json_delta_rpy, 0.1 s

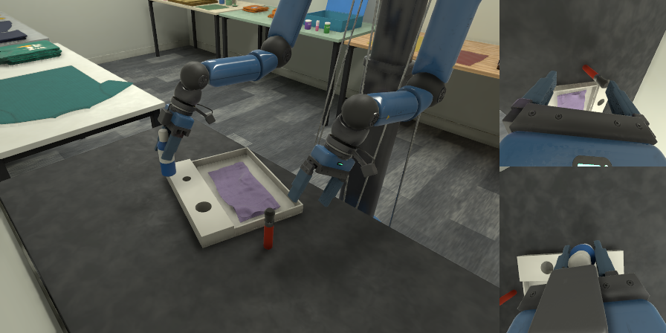R 679 -239 941, 49 -11 -87, -21 -98 0, 43. L 541 162 931, 43 -15 -89, 84 -29 45, 94. Base. Camera 1081 499 1434, -59 -59 -56, -71 71 1

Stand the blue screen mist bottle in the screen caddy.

{"right": {"position": {"x": 0.1, "y": 21.1, "z": -1.3}, "rotation": {"roll": 0.4, "pitch": -0.1, "yaw": 1.8}, "grip": 0.34}}
